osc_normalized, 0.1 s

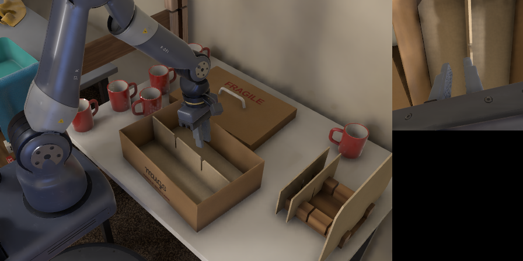R 425 -133 143, 1 -18 -98, -99 -13 2, 20. Base. Camera -147 -693 914, 51 53 -68, 72 -70 0

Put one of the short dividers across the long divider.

[0.079, -0.140, 0.000, 0.022, 0.023, 0.213, 0.63, 0.000, 0.000, 0.000]
